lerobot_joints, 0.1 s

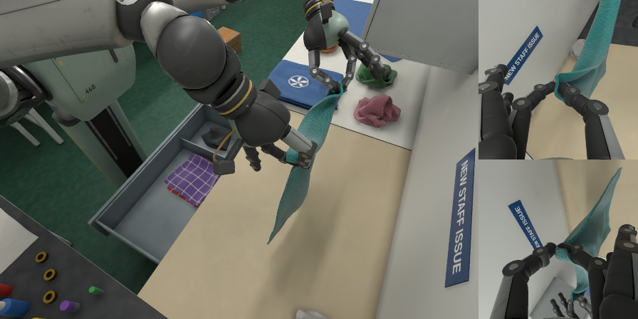R joints 134 13 -127 61 -50 29 -24, 783 -103 1245, 59 21 -78, -81 16 -56, 0, tips 0 -11 143, 23 89 140, 0 7 143, -23 82 144. L joints 101 34 -66 65 -66 8 142, 781 128 1241, 58 -60 -55, -82 -43 -39, 0, tips 0 8 146, 23 -77 145, 0 -9 148, -23 -77 145. Torso joints 690. Base. Camera 832 -357 1592, -32 49 -81, 87 49 -4
{"right_j1.pos": 133.9, "right_j2.pos": 13.0, "right_j3.pos": -127.3, "right_j4.pos": 61.4, "right_j5.pos": -49.8, "right_j6.pos": 29.3, "right_j7.pos": -23.7, "right_grip.pos": 0, "right_thumb_x.pos": 0.0, "right_thumb_y.pos": -11.2, "right_thumb_z.pos": 143.3, "right_index_x.pos": 23.0, "right_index_y.pos": 88.6, "right_index_z.pos": 140.3, "right_middle_x.pos": 0.0, "right_middle_y.pos": 6.6, "right_middle_z.pos": 143.2, "right_ring_x.pos": -23.0, "right_ring_y.pos": 82.1, "right_ring_z.pos": 143.7, "left_j1.pos": 100.7, "left_j2.pos": 34.0, "left_j3.pos": -65.9, "left_j4.pos": 64.9, "left_j5.pos": -65.5, "left_j6.pos": 7.8, "left_j7.pos": 142.0, "left_grip.pos": 0, "left_thumb_x.pos": 0.0, "left_thumb_y.pos": 8.2, "left_thumb_z.pos": 145.8, "left_index_x.pos": 23.0, "left_index_y.pos": -77.4, "left_index_z.pos": 145.4, "left_middle_x.pos": 0.0, "left_middle_y.pos": -8.9, "left_middle_z.pos": 148.3, "left_ring_x.pos": -23.0, "left_ring_y.pos": -77.3, "left_ring_z.pos": 145.2, "t1.pos": 690.3, "forward.pos": 0.0, "left.pos": 0.0, "turn_left.pos": 0.0}

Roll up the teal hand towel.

{"right_j1.pos": 133.3, "right_j2.pos": 12.3, "right_j3.pos": -127.6, "right_j4.pos": 60.3, "right_j5.pos": -49.5, "right_j6.pos": 29.0, "right_j7.pos": -24.0, "right_grip.pos": 0, "right_thumb_x.pos": 0.0, "right_thumb_y.pos": 8.7, "right_thumb_z.pos": 133.1, "right_index_x.pos": 23.0, "right_index_y.pos": 88.7, "right_index_z.pos": 139.7, "right_middle_x.pos": 0.0, "right_middle_y.pos": -20.1, "right_middle_z.pos": 127.3, "right_ring_x.pos": -23.0, "right_ring_y.pos": 81.7, "right_ring_z.pos": 143.9, "left_j1.pos": 100.8, "left_j2.pos": 33.3, "left_j3.pos": -66.3, "left_j4.pos": 63.8, "left_j5.pos": -65.1, "left_j6.pos": 7.4, "left_j7.pos": 141.5, "left_grip.pos": 0, "left_thumb_x.pos": 0.0, "left_thumb_y.pos": -17.0, "left_thumb_z.pos": 131.2, "left_index_x.pos": 23.0, "left_index_y.pos": -77.3, "left_index_z.pos": 145.4, "left_middle_x.pos": 0.0, "left_middle_y.pos": 30.8, "left_middle_z.pos": 121.3, "left_ring_x.pos": -23.0, "left_ring_y.pos": -78.1, "left_ring_z.pos": 145.3, "t1.pos": 690.2, "forward.pos": 0.0, "left.pos": 0.0, "turn_left.pos": 0.0}
